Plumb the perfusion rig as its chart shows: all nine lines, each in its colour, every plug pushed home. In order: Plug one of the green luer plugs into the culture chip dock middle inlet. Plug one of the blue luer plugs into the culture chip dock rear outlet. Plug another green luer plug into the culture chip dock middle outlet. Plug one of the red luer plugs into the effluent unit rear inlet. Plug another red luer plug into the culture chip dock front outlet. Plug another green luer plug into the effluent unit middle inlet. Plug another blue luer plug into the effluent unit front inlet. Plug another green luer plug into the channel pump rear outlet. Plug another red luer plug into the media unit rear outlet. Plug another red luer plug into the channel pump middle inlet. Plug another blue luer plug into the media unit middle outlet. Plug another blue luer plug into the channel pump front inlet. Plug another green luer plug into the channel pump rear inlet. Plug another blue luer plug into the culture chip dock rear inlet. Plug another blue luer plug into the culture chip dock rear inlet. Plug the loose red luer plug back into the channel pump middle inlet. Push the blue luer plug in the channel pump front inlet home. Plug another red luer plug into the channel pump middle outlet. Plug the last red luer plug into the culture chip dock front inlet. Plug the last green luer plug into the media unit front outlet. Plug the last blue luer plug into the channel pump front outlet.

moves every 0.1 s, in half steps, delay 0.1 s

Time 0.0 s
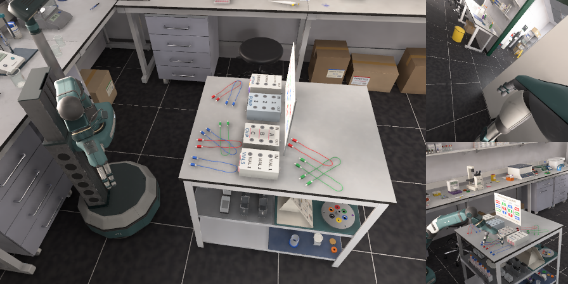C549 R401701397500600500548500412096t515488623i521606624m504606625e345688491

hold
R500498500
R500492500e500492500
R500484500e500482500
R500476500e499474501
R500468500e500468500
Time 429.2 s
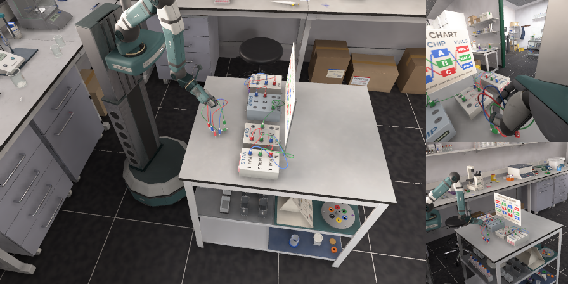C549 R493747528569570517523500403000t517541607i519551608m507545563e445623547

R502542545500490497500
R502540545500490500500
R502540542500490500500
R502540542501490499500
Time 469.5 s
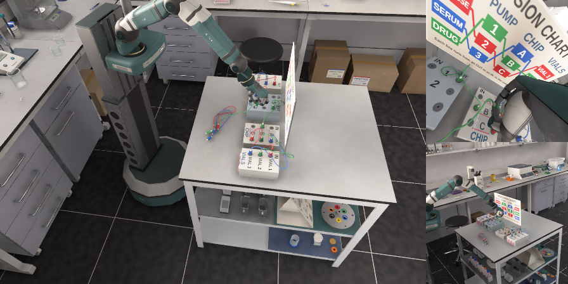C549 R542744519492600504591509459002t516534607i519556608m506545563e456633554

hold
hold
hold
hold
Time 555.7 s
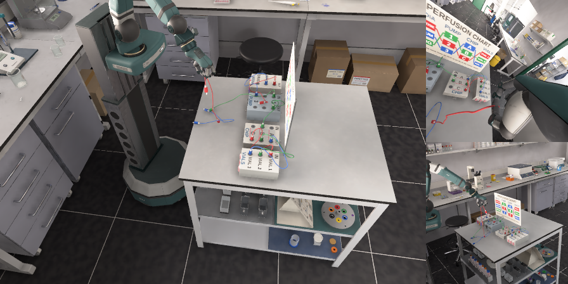C549 R483694509500600500576500435000t517537606i523548607m507545563e402593573

R512522530500492500500
R512516538500492500500
R512508547500490500500
R511504554500488500500
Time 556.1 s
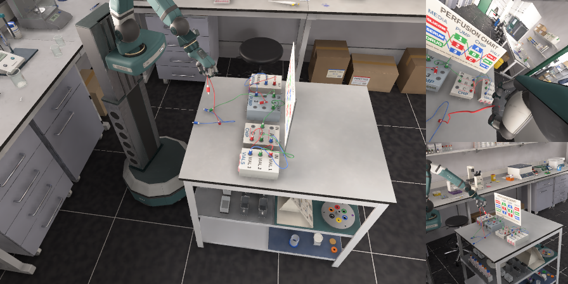C549 R485698517500600500580500440000t517537606i523548607m507545563e403593574

R511500557500488500500
R511500554500488500500
R509500541500490500500
R508500528
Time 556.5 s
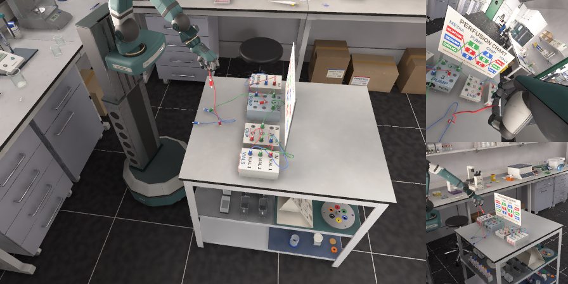C549 R487698527500600500585500447000t517537606i523548607m507545563e401592577

R505500514501498499500
hold
hold
hold
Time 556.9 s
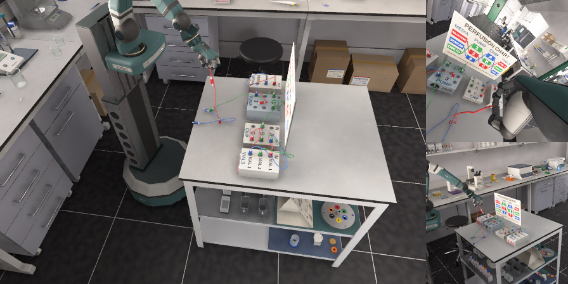C549 R487698529500600500585500448000t517537606i523548607m507545563e401592577

hold
hold
hold
hold
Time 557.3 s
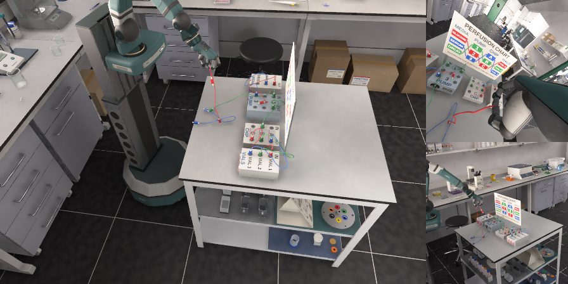C549 R488698529500600500585500448000t517537606i523548607m507545563e401592577

hold
hold
hold
hold
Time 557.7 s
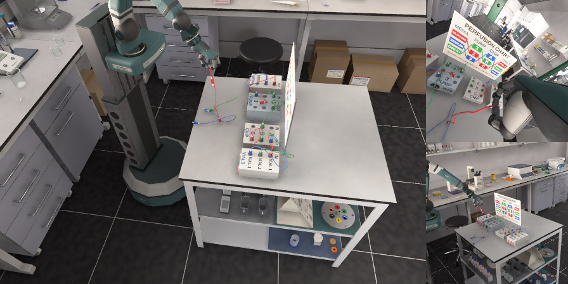C549 R488698529500600500585500448000t517537606i523548607m507545563e401592577

hold
hold
hold
hold
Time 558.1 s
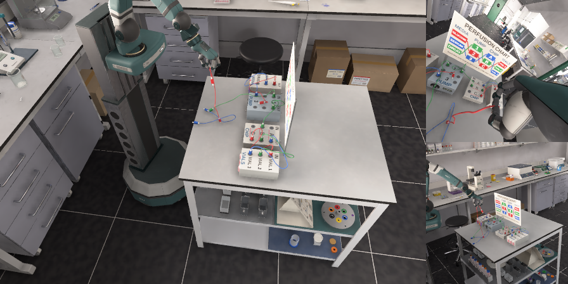C549 R488698529500600500585500448000t517537606i523548607m507545563e401592577

hold
hold
hold
hold
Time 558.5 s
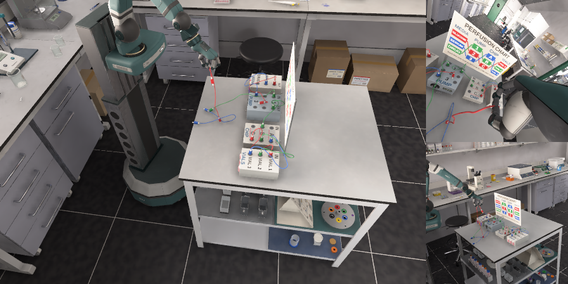C549 R488698529500600500585500448000t517537606i523548607m507545563e401592577

hold
hold
hold
hold
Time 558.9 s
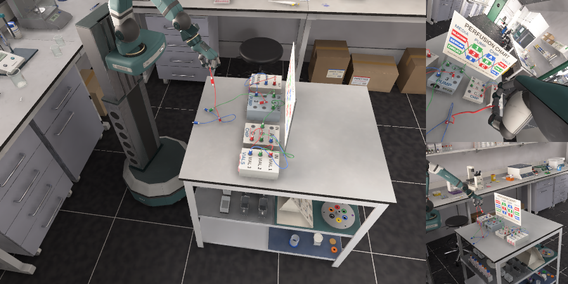C549 R488698529500600500585500448000t517537606i523548607m507545563e401592577

hold
hold
hold
hold
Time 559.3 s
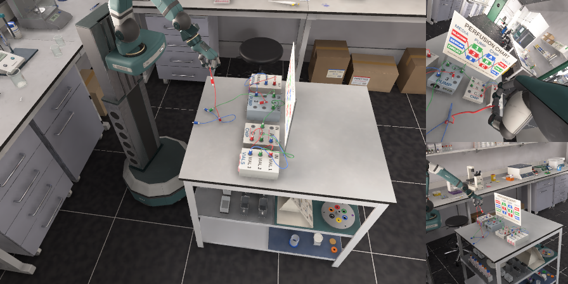C549 R488698529500600500585500448000t517537606i523548607m507545563e401592577

hold
hold
hold
hold
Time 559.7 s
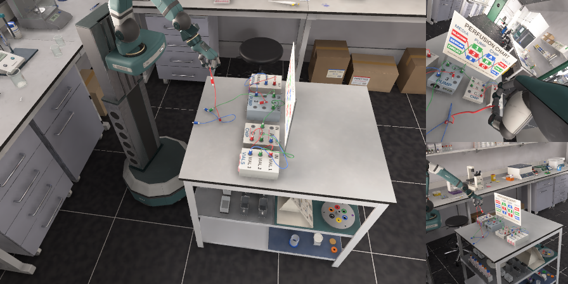C549 R488698529500600500585500448000t517537606i523548607m507545563e401592577

hold
hold
hold
hold
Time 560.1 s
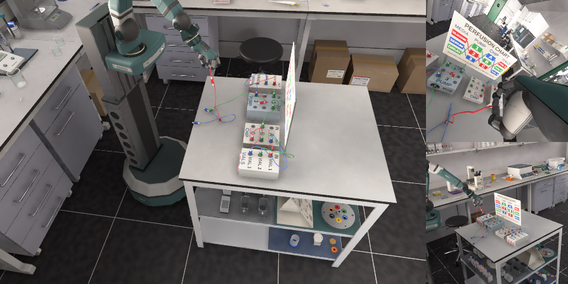C549 R488698529500600500585500448000t517537606i523548607m507545563e401592577

hold
hold
hold
hold
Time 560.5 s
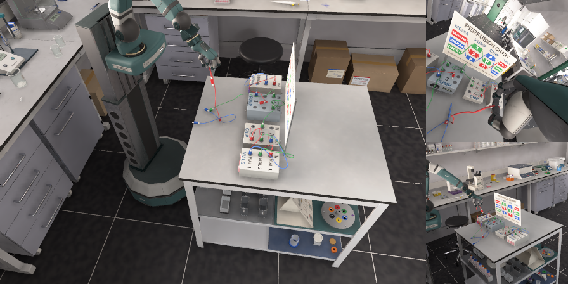C549 R488698529500600500585500448000t517537606i523548607m507545563e401592577

hold
hold
hold
hold
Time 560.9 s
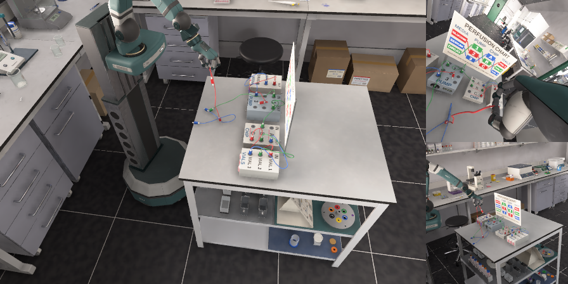C549 R488698529500600500585500448000t517537606i523548607m507545563e401592577

hold
hold
hold
hold
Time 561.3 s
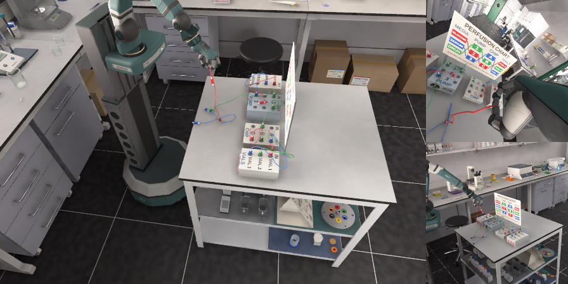C549 R488698529500600500585500448000t517537606i523548607m507545563e401592577

R496502504
R491506508
R486514514500498500500
R481518518
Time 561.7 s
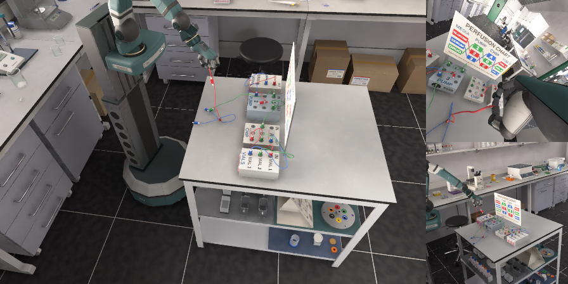C549 R486699530500600500585500448000t517537606i523548607m507545563e400592578

R479520521500498500500
R477518522
R474512519
R472502514
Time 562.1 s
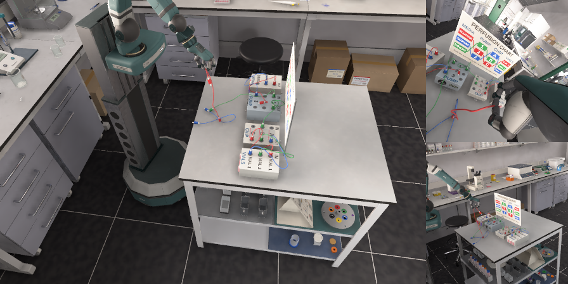C549 R482703534500600500586500449000t517537606i523548607m507545563e399592579

R470490507501502501500
R472484502501504501500
R479484501
R486490500
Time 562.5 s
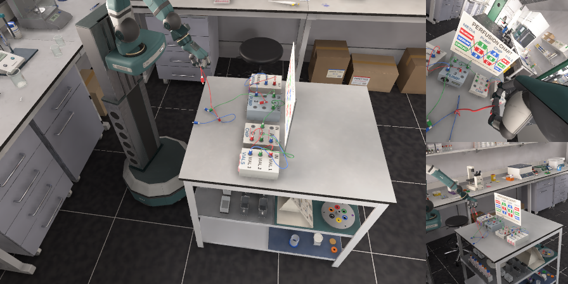C549 R476701536500600500585500447000t517537606i523548607m507545563e393591582

R493496498
hold
R499498499500500500500
hold
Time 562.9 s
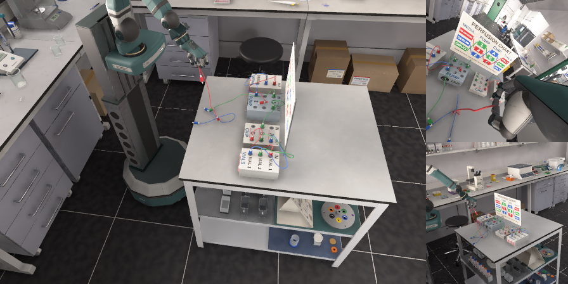C549 R475700536500600500585501447000t517537606i523548607m507545563e391591583

R500500500
hold
hold
hold
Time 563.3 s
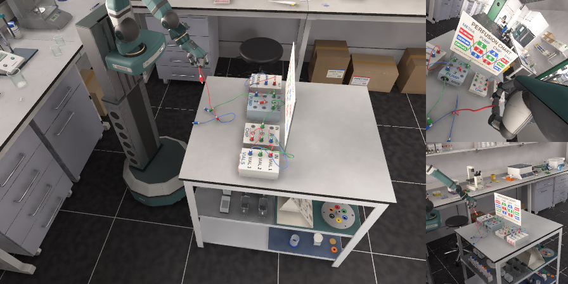C549 R475700536500600500585500447000t517537606i523548607m507545563e391591584

hold
hold
R501498507500498500500
R504494518500496500500
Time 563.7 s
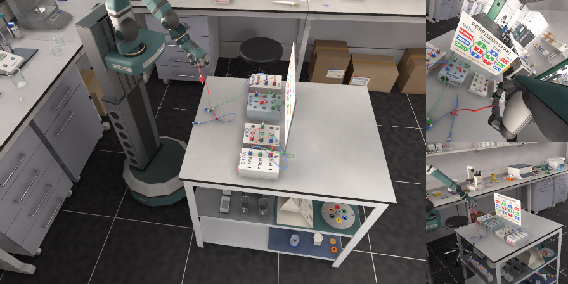C549 R475700536500600500585500447000t517537606i523548607m507545563e391591584

R508490534500490500500
R511488545500486500500
R513486554500484500500
R513486554501486499500
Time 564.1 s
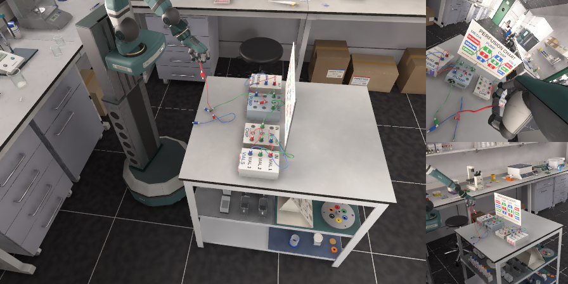C549 R476698543500600500589500454000t517537606i523548607m507545563e388591585

R511490543501488499500
R508494528500492500500
R505498517
hold
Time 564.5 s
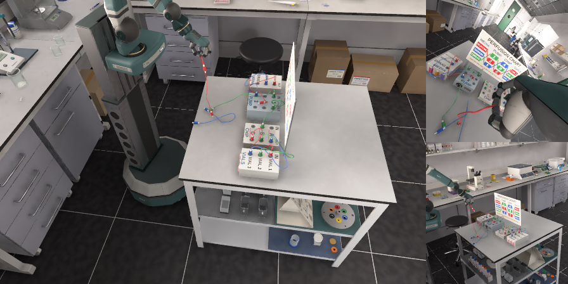C549 R478696551500600500592500461000t517537606i523548607m507545563e385591586

hold
hold
R500500500500500500500
hold
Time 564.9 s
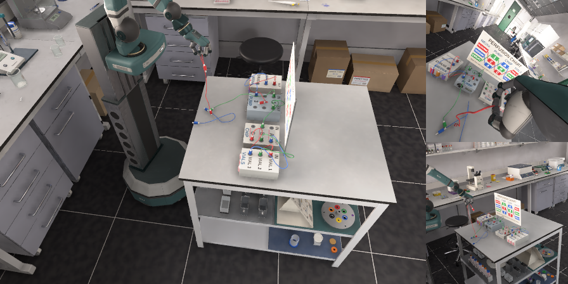C549 R478696551500600500592500461000t517537606i523548607m507545563e385591586

hold
hold
hold
hold
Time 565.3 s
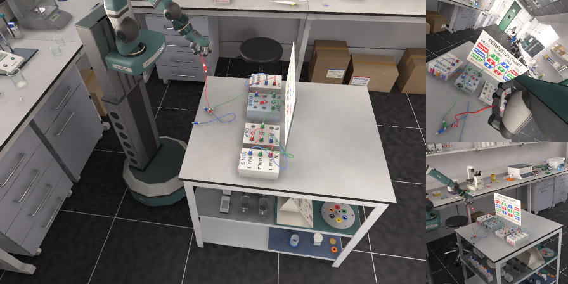C549 R478696551500600500592500461000t517537606i523548607m507545563e385591586

hold
hold
hold
hold
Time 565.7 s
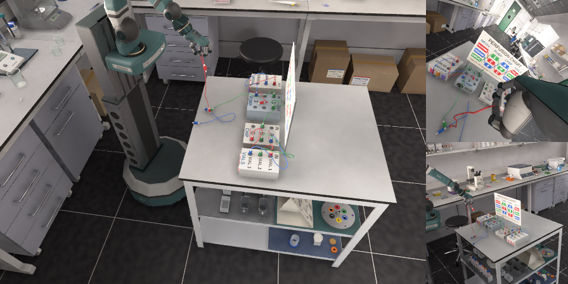C549 R478696551500600500592500461000t517537606i523548607m507545563e385591586

hold
hold
hold
hold
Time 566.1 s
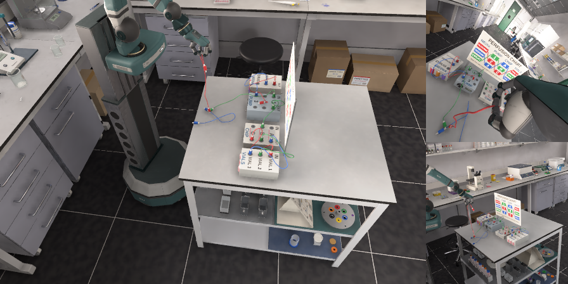C549 R478696551500600500592500461000t517537606i523548607m507545563e385591586

hold
hold
hold
hold
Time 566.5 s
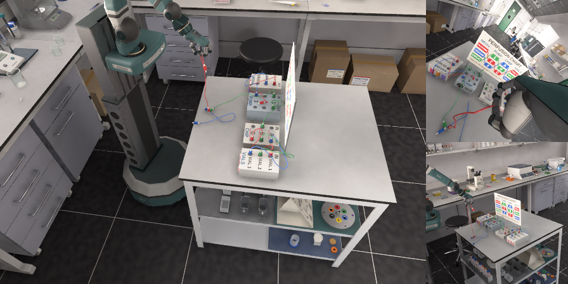C549 R478696551500600500592500461000t517537606i523548607m507545563e385591586

hold
hold
hold
hold
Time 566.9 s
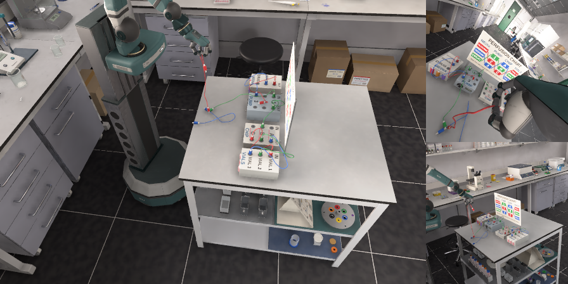C549 R478696551500600500592500461000t517537606i523548607m507545563e385591586

hold
hold
R504488496
R507472490500502500500
R513452479500504500500
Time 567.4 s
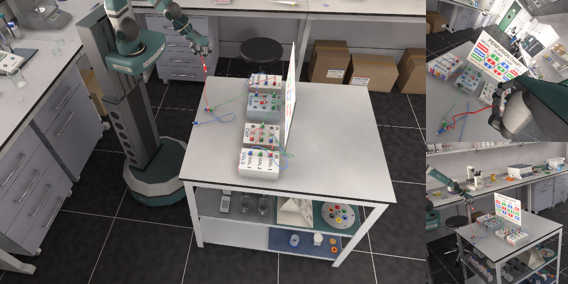C549 R478696551500600500592500461000t517537606i523548607m507545563e384592586

R517440469500506500500
R513442453500510500500
R505456436500516500500
R494476416500520500500
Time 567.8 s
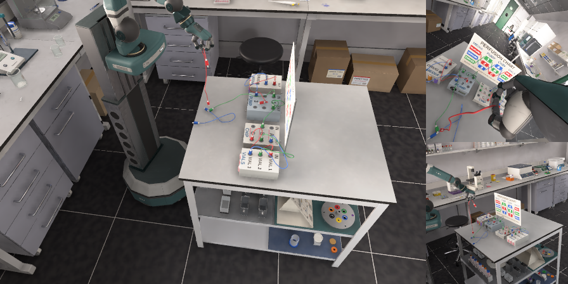C549 R481685545500600500590500457000t517537606i523548607m507545563e383592587

R487490404500524500500
R480498397500526500500
R479502395499524501500
R476504395499522501500t501506498
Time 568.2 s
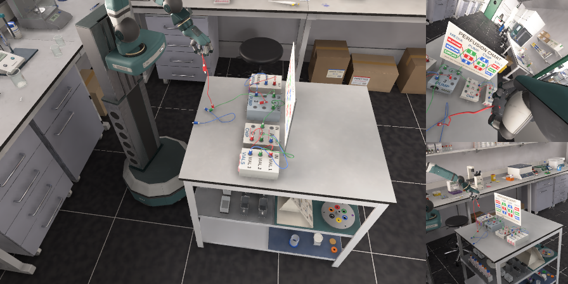C549 R480681527500600501582501443000t517537606i523548607m507545563e388591585

R476506398497522500500
R473512403499522499500
R471518411499520499500i498495497
R470522415499518501500
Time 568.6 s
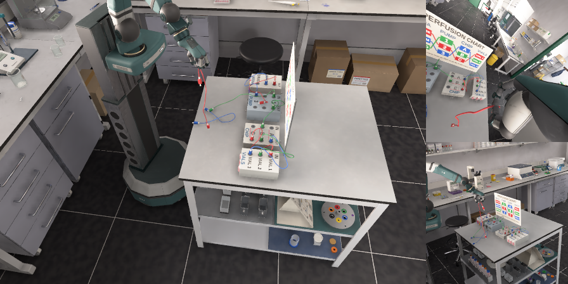C549 R476683507500600501572501430000t518538606i523548607m507545563e395592579

R470524418499516501500
R468526419497516500500i501494496
R468526422497516500500
R471528428499514501500
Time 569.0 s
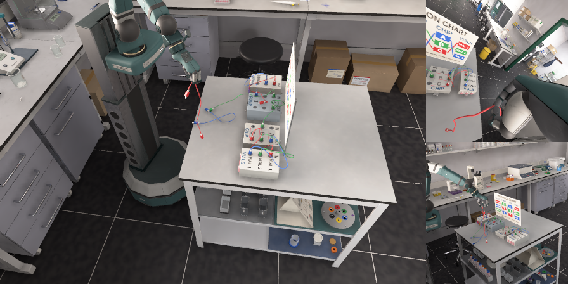C549 R471687490500600501563501422000t517537606i520549607m507545563e401593571

R475530437499512501500
R481538457
R486544477497504500500
R490548493
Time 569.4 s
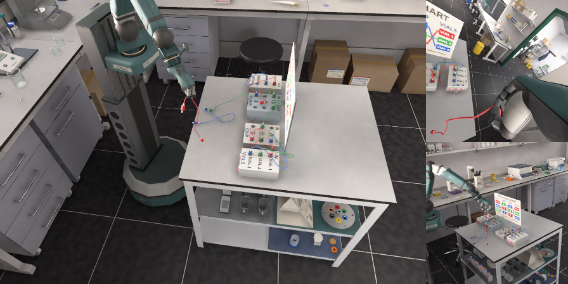C549 R466694478499600501556501417000t517537606i520549607m507545563e405596562

R496550504
R500552517500498500500
R505554528500496500500
R508554537500494500500
